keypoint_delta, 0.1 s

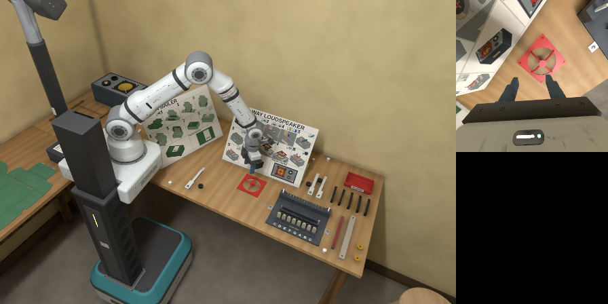R 156 1107 1097, -1 100 0, 33 1 -94, 57. Base. Camera 2012, 3 68 73, 100 -5 0

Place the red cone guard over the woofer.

R520514482504500501497500499 B500500500
